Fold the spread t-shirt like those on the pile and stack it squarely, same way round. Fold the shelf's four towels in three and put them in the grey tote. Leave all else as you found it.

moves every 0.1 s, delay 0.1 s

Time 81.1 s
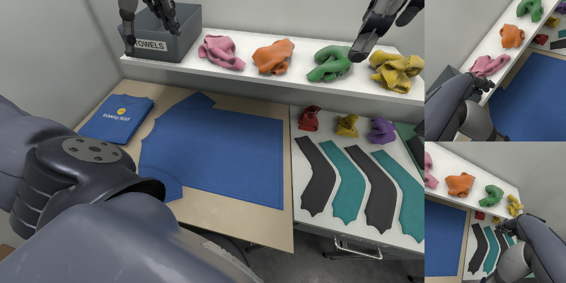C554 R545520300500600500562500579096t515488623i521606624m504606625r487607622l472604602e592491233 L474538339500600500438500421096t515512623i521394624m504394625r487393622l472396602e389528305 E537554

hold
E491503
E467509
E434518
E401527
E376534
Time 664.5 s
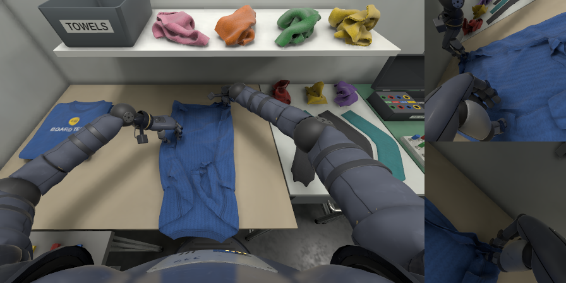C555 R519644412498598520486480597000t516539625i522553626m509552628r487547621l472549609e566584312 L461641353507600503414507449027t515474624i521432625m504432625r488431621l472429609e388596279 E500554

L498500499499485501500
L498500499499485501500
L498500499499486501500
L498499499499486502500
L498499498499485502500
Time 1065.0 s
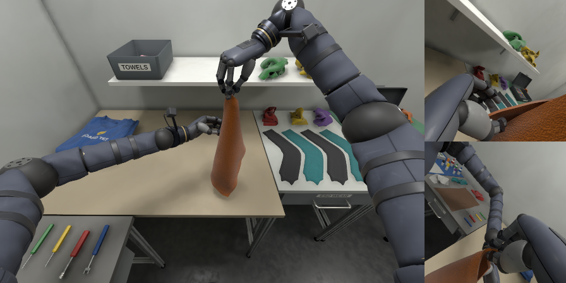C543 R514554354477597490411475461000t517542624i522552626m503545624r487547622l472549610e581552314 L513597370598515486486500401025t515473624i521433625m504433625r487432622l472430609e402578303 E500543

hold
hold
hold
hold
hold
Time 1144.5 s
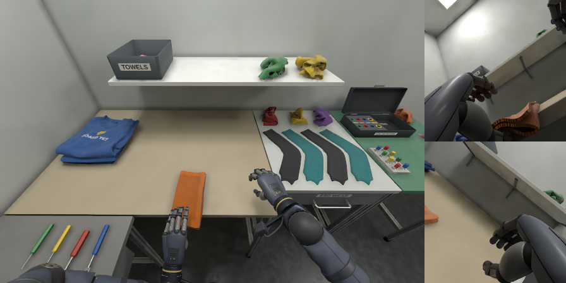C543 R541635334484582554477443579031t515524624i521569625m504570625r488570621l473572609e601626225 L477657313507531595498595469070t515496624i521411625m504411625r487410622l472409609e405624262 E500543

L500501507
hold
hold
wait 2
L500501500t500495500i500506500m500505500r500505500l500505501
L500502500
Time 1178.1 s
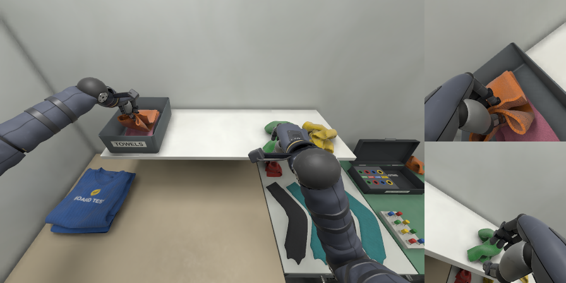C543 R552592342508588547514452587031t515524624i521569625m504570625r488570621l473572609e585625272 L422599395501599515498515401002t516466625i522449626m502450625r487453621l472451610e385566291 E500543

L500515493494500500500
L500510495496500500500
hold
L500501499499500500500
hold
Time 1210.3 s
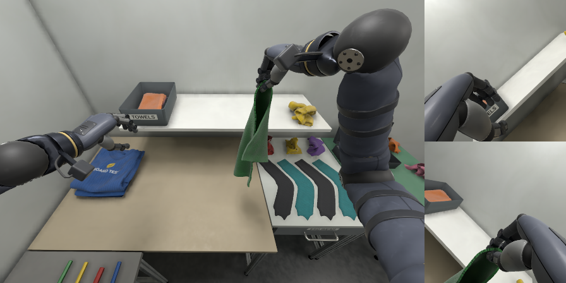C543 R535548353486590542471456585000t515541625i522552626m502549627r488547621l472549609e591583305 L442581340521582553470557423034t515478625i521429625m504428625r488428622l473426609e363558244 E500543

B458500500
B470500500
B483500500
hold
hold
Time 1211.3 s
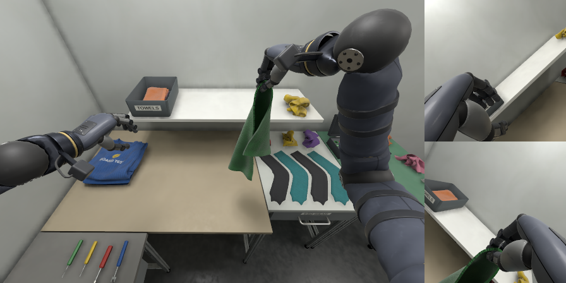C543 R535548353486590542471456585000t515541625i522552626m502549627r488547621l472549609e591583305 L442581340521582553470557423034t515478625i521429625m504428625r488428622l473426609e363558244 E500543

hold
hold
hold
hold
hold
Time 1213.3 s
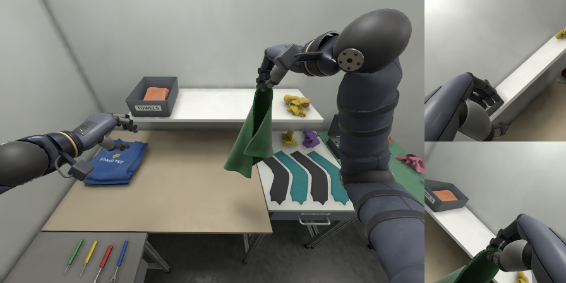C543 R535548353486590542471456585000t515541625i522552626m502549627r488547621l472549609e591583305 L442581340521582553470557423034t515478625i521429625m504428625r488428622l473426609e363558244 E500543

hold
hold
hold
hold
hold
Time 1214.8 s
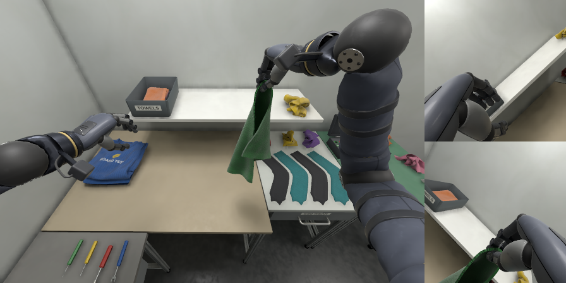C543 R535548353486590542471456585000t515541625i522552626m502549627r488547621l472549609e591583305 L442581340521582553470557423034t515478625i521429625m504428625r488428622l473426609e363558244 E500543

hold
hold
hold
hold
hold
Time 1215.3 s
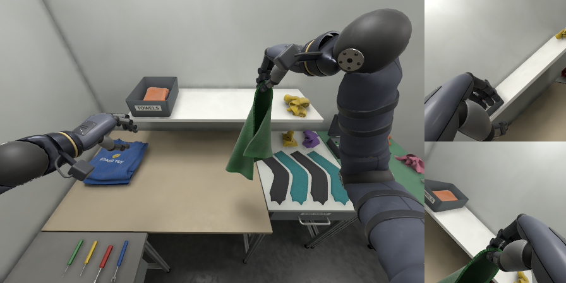C543 R535548353486590542471456585000t515541625i522552626m502549627r488547621l472549609e591583305 L442581340521582553470557423034t515478625i521429625m504428625r488428622l473426609e363558244 E500543

hold
hold
hold
hold
hold
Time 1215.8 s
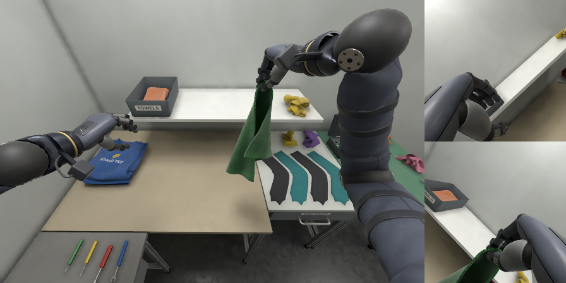C543 R535548353486590542471456585000t515541625i522552626m502549627r488547621l472549609e591583305 L442581340521582553470557423034t515478625i521429625m504428625r488428622l473426609e363558244 E500543

hold
hold
hold
R500501499e503499499 L500502500499500498500t500501500i500499500m500499500r500499500l500499500
R499503499e507499497 L501505500499500496500
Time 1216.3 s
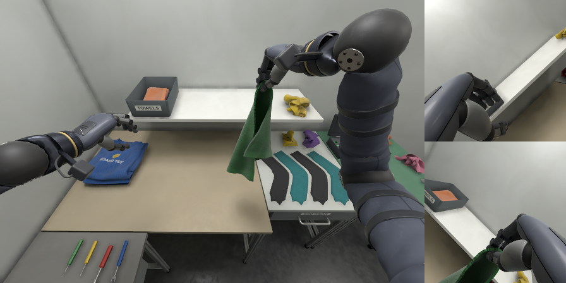C543 R535548353486590542471456585000t515541625i522552626m502549627r488547621l472549609e591583305 L442581340521582553470557423034t515478625i521429625m504428625r488428622l473426609e363558244 E500543

R498506499e509499496 L502508500498500494500
R498509498e509502495 L503511500496500492500
R498511497e506505495 L503514500495499490500
R497511497 L504516500495499489500
R497512498 L505517500495500488500
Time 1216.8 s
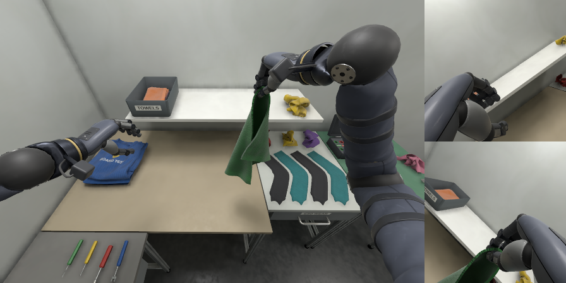C543 R534552352486590542471456585000t515541625i522552626m502549627r488547621l472549609e594584303 L444586340532582548479555419036t515479624i521428625m504427626r488427622l473425609e363558243 E500543

R496512498 L506517500496500488500
R496512497 L507517499496499488500
R497512497 L508517499495499488500
R497512497 L508517499495500488500
R497512497 L509517500495500488500
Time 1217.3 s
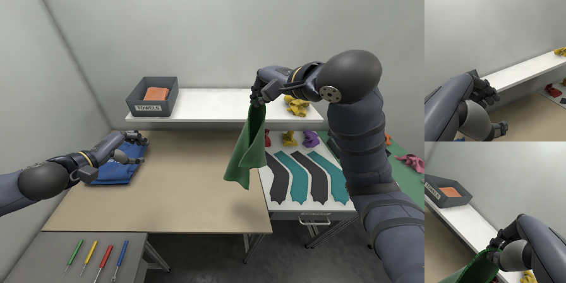C543 R532559350486590542471456585000t515541625i522552626m502549627r488547621l472549609e595589301 L448595339550576541492551415036t515479624i521428625m504427626r488427622l473425609e363561245 E500543

R497512497 L510517500495499488500
R497512497 L509518499495499488500
R496512497 L510518499495499488500
R496512497 L510518499495499488500
R497511498 L511518499495500488500
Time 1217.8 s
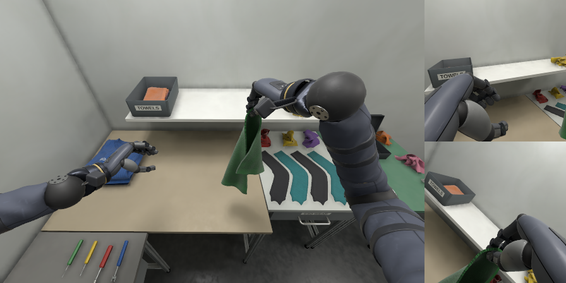C543 R530566349486590542471456585000t515541625i522552626m502549627r488547621l472549609e596594298 L454605339566567535504544410036t515479624i521428625m504427626r488427622l473425609e364566248 E500543

R497512497 L511518499495500487500
R497512497 L511519499495499488500
R497512497 L512519498495499488500
R497512497 L514518497495499488500
R497512497 L515519497495500488500
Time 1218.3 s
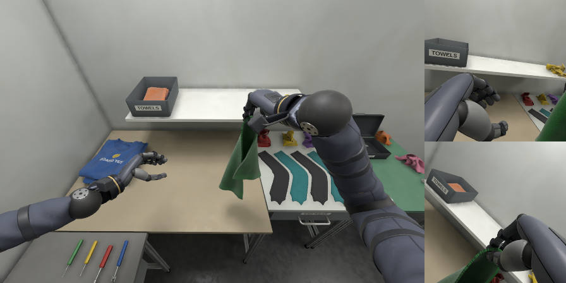C543 R528572348486590542471456585000t515541625i522552626m502549627r488547621l472549609e596598295 L461614338579553530513533406036t515479624i521428625m504427626r488427622l473425609e366577251 E500543

R497511497 L516519496495500488500e513537494
R497512498 L517520495495499488500e516541489
R496512498 L518520494495499488500e519542486
R497512497 L519519494496499488500e523543483
R497512497 L519520493496499488500e526543480
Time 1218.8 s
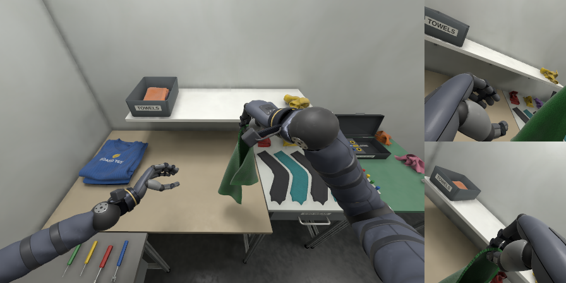C543 R527579346486590542471456585000t515541625i522552626m502549627r488547621l472549609e596603291 L470624335589537526520520404036t515479624i521428625m504427626r488427622l473425609e374597247 E500543

R497512497499499500500 L520520492495500488500e530541478
R497512497 L521520492495500488500
R497511497500500500500 L522519492495499488500
R497511497 L521519492496499490500
R498509498 L518516493496499491500
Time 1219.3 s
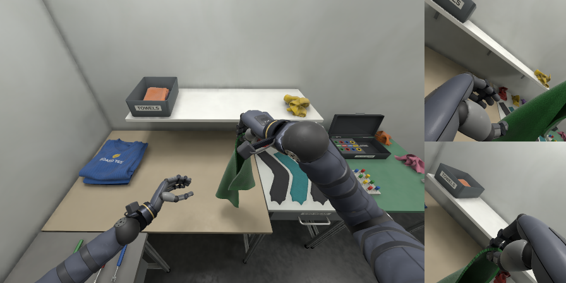C543 R525586345486590541471456585000t515541625i522552626m502549627r488547621l472549609e596607288 L482635331595518525524506403036t515479624i521428625m504427626r488427622l473425609e390619235 E500543

R498507498 L513512495497500493500
R498504499 L509508497498500495500
L504504499
R499501500
hold
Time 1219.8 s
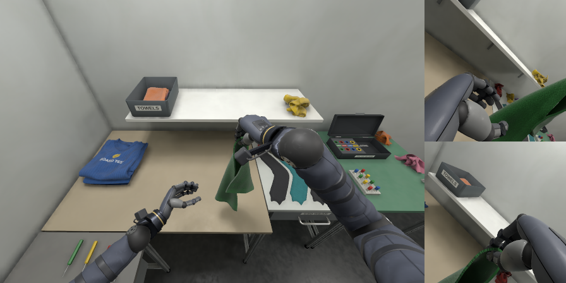C543 R524588344486590541471456585000t515541625i522552626m502549627r488547621l472549609e596609286 L487639329596510525525500403036t515479624i521428625m504427626r488427622l473425609e401627229 E500543

hold
hold
hold
hold
hold
hold
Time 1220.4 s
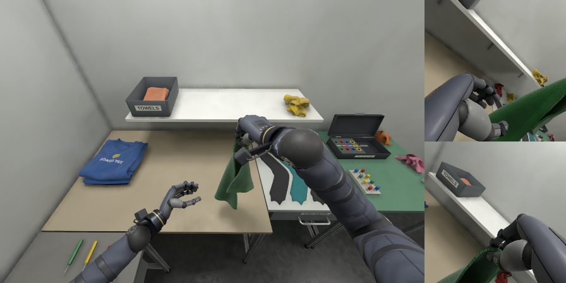C543 R524588344486590541471456585000t515541625i522552626m502549627r488547621l472549609e596609286 L487639329596510525525500403036t515479624i521428625m504427626r488427622l473425609e401626229 E500543

hold
hold
hold
hold
hold
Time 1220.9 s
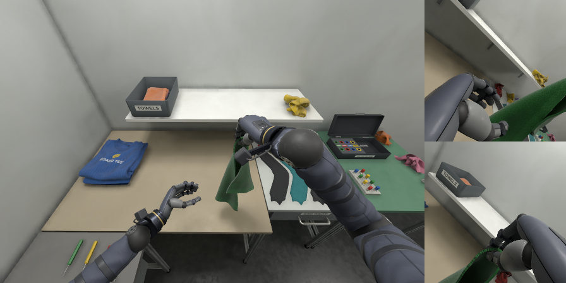C543 R524588344486590541471456585000t515541625i522552626m502549627r488547621l472549609e596609286 L487639329596510525525500403036t515479624i521428625m504427626r488427622l473425609e401626230 E500543

hold
hold
hold
hold
hold
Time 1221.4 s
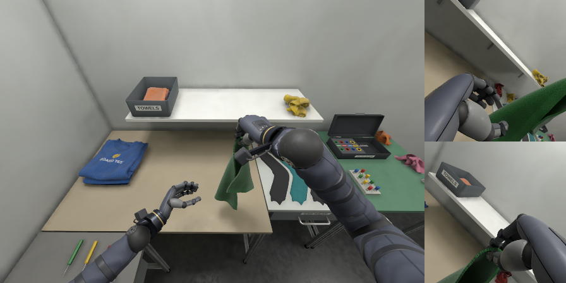C543 R524588344486590541471456585000t515541625i522552626m502549627r488547621l472549609e596609286 L487639329596510525525500403036t515479624i521428625m504427626r488427622l473425609e401626230 E500543

hold
hold
hold
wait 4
L501500498500500499500t500498500i500502500m500502500r500502500l500502500
L502500496499500498500t501496500r500505500l500505500
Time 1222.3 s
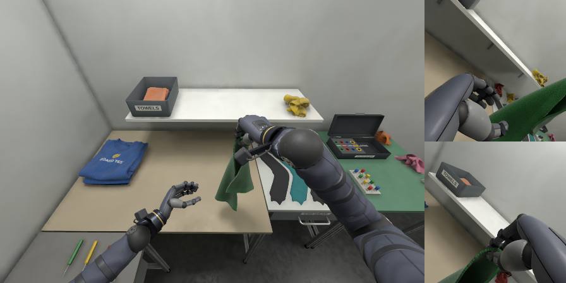C543 R524588344486590541471456585000t515541625i522552626m502549627r488547621l472549609e596609286 L487639329596510525525500403036t515479624i521428625m504427626r488427622l473425609e401626229 E500543

L504500494498499497500t501485497i500507499m500504499
L505500493498499495500t500497500i500501500m500501500
L507500493497498494500t501487497i500507499m500505499
L509501493497498493500t499505501i500500501m500502500
L511500494497498493500t500495499i500503499
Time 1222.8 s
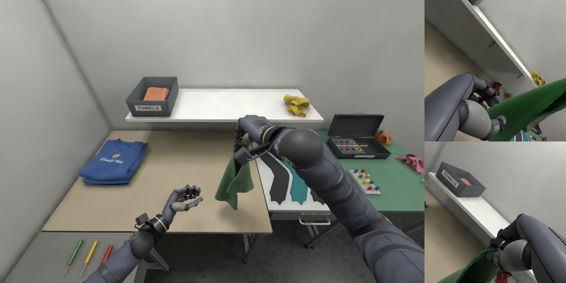C543 R524588344486590541471456585000t515541625i522552626m502549627r488547621l472549609e596609286 L489639326596503527527494404020t516468623i521434625m504432625r488432622l473430609e405628225 E500543

L512501495497499493500t499507502i500498501
L512501496497499494500i500499500
L513501497497498494500
L514500497497498493500
L514500498497498493500
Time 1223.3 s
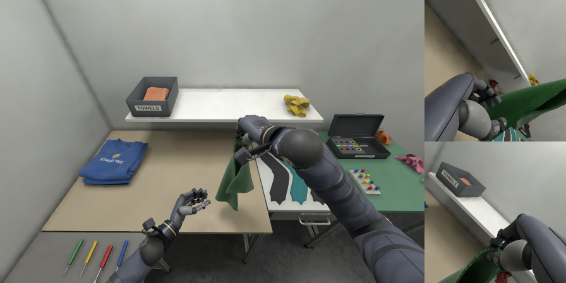C543 R524588344486590541471456585000t515541625i522552626m502549627r488547621l472549609e596609286 L496639324595493530529485405025t515473625i521433625m504433625r488432622l473430609e414632220 E500543

L515500499497499493500
L516500499497499494500
L516500500497499495500
L516499501498499496500
L518497505
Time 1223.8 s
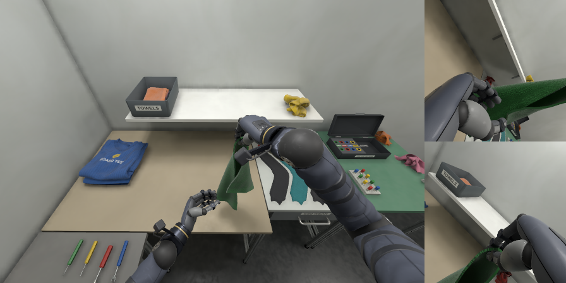C543 R524588344486590541471456585000t515541625i522552626m502549627r488547621l472549609e596609286 L503639323593484532529477407026t515473625i521433625m504433625r488432622l473430609e425635218 E500543

L520496508
L521496509
L521496508
L519496507
L516497506
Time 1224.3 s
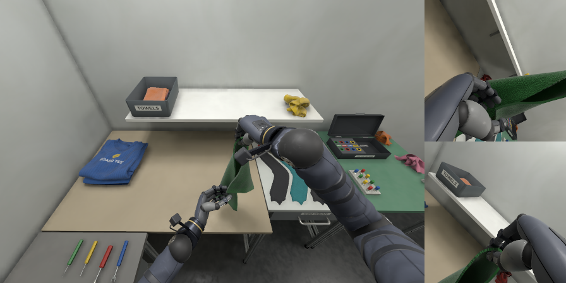C543 R524588344486590541471456585000t515541625i522552626m502549627r488547621l472549609e596609286 L515637327593483533528476407026t515473625i521433625m504433625r488432622l473430609e433638222 E500543

L511498504
L507498502
L504499501
hold
hold
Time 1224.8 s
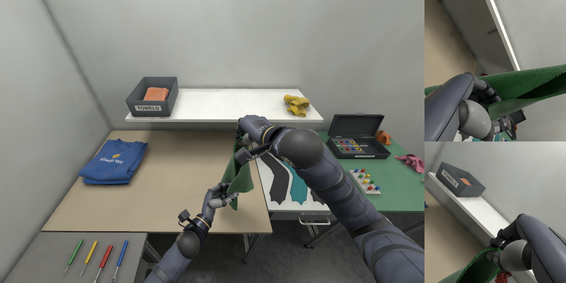C543 R524588344486590541471456585000t515541625i522552626m502549627r488547621l472549609e596609286 L520636329593483533529476407026t515473625i521433625m504433625r488432622l473430609e437639225 E500543

hold
Lt500494499i500504500m500504500r500505500l500505500
hold
Lt500494500i500505500m500504500r500505500l500505500
Li500505500m500504500r500505500l500505500
Lt500497500i500505500m500504500r500505500l500505500
Lt500496500i500505500m500504500r500505500l500505500
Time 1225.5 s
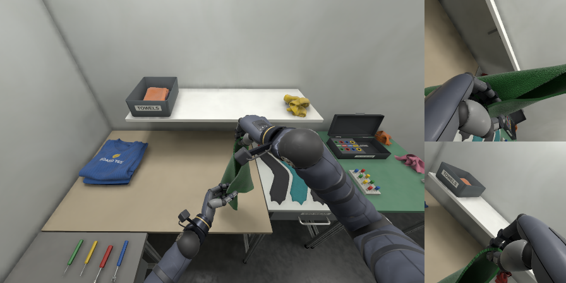C543 R524588344486590541471456585000t515541625i522552626m502549627r488547621l472549609e596609286 L520636329593483533529476407015t515467624i521438625m504437625r488438622l473436609e438639225 E500543

Lt500495500i500505500m500504500r500505500l500505500
Lt500496500i500505500m500504500r500505500l500505500
Lt500495500i500505500m500504500r500505500l500505500
Lt500495500i500505500m499504500r500505500l500505500
Li500506499m499505500r500505500l500505500
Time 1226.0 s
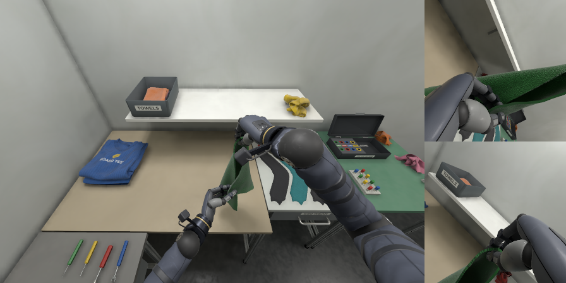C543 R524588344486590541471456585000t515541625i522552626m502549627r488547621l472549609e596609286 L520636329593483533529476407003t515462625i521445626m505443625r488446622l472444609e437639225 E500543

Lt500493499i500507498m500505500r500506500l500505500
Lt500493499i500508498m500505500l500504500
Lt500496499i500503499m500506500
Lt500494498i499504499m500503499
Lt502480493i498511496m501506497
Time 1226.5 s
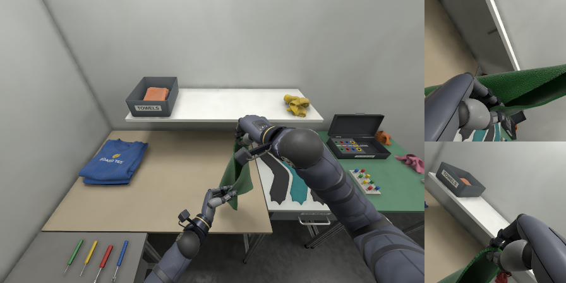C543 R524588344486590541471456585000t515541625i522552626m502549627r488547621l472549609e596609286 L520636329593483533529476407000t515463626i522447626m503448627r488453622l472451609e437639225 E500543

Lt504466486i498516493m501508495
Lt505457479i498521489m501511493
Li498521490
hold
Lm503510495
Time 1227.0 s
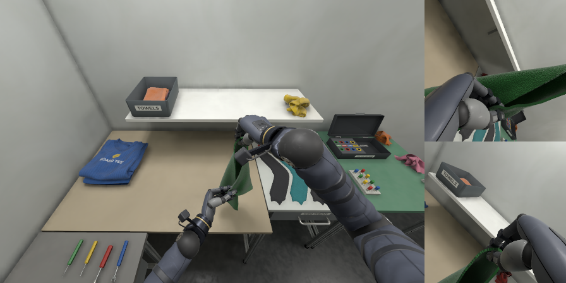C543 R524588344486590541471456585000t515541625i522552626m502549627r488547621l472549609e596609286 L520636329593483533529476407000t515460625i521447626m502450625r488453622l472451609e437639225 E500543

Lm503510495
hold
hold
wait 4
R501500500500501502500 L499500500500500501500
R502501500500503505500 L497500500500501502500
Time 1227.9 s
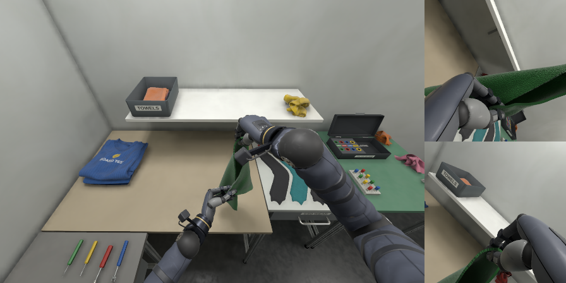C543 R524588344485590541471456585000t515541625i522552626m502549627r488547621l472549609e596609286 L520636329593483533529476407000t516460625i522447626m505449626r488453622l472451609e437639225 E500543

R502503499500505508500 L495499499501501504500
R502503498500506511500 L494499499501501506500
R503504498500508514500 L493498499502502507500
R503506497501509516500 L492498500502503507500
R503507497501509516500 L492497500502503508500e470495518
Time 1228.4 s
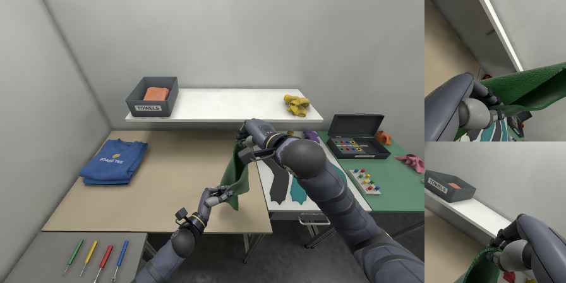C543 R525590344473586544490452587000t515541625i522552626m502549627r488547621l472549609e596615279 L517636329595491530528481406000t516460625i522447626m505449626r488453622l472451609e430638229 E500543

R503507497500509516500 L491497499502503508500e471493518
R503507497500509517500 L491497499502502507500e473492516
R503507496501509517500 L491497499502502507500e475491516
R503508495501510516500 L491496498502503508500e475490516
R503508495500510516500 L491497498502503508500e476489516
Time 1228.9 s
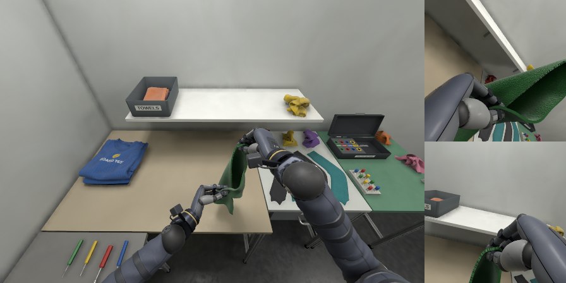C543 R526593342457575550517452586000t515541625i522552626m502549627r488547621l472549609e592625265 L513635328596502526526487404000t516460625i522447626m505449626r488453622l472451609e415634238 E500543

R502508495500509516500 L491496499502503508500e477488515
R501509495501509516500 L490496499502503508500e478487515
R502509495501509516500 L490496499502502507500e478486515
R502509495500509516500 L490497498502502507500e479485514
R501509495497508516500 L490496498502503508500e480484514
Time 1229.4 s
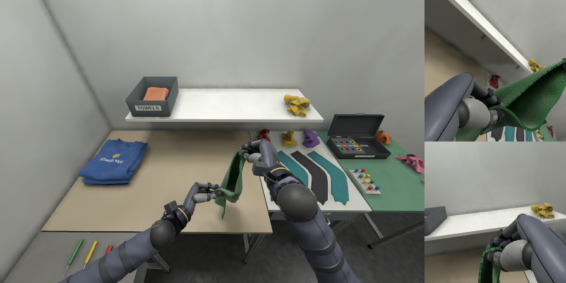C543 R527598340445558560547462579000t515542625i522551626m502549627r488547621l472549609e582634248 L507633327596517522523495403000t516460625i522447626m505449626r488453622l472451609e403627246 E500543

R500510495494507515500 L490495499502503509500
R501510495491506514500e484505490 L489495499502503509500
R501511495489506514500e496501499 L489494499502503509500
R501511494488506514500e502500501 L489493499502503509500
R501511494488505514500e505499501 L489492498502503509500
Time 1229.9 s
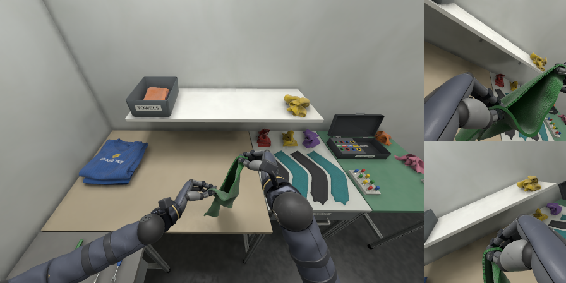C543 R527603337438550560565489576000t515542625i522551626m502549627r488547621l472549609e574638240 L501631326593532517518503402000t516460625i522447626m505449626r488453622l472451609e393618254 E500543

R501512493489505514500e500500498 L489492498502503509500
R501512492489505514500e500501497 L488492498502503509500
R501512492488505514500e502500497 L488492498502503509500
R501512492488505514500e498500495 L488492498502503509500
R501512492488505514500e496501494 L489493498502504509500
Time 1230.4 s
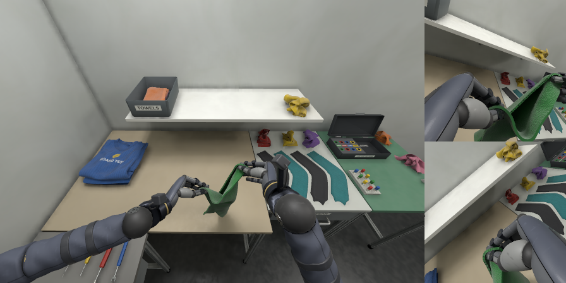C543 R527608334431545557570519569000t515542624i522551626m502549627r488547621l472549609e575638239 L495628325588545515512508401000t516460625i522447626m505449626r488453622l472451609e384606260 E500543

R501510491489505513500e502500497 L489493497502504510500
R501509491488505513500e501500497 L489494497503503509500
R500510491487504513500e496501497 L489495497503503509500
R500509491487503513500e503500501 L489495496502503509500
R500508491487503513500e506499503 L489495496502503509500
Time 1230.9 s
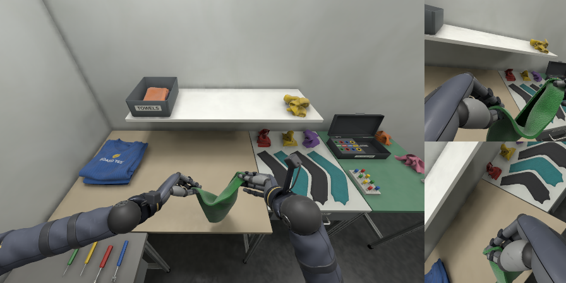C543 R527614329426539554567551555000t515542624i522551626m502549627r488547621l472549609e573638236 L489625324580559512504514401000t516460625i522447626m505449626r488453622l472451609e377595263 E500543

R500507491486503512500e499501502 L489495497502503509500
R500507490486502512500e501499501 L490496496502503509500
R500507490486502513500e507498500 L490496495502503509500
R500508489486503513500e503500498 L489496495502503509500
R500507489486503512500e500501497 L490496495502503509500
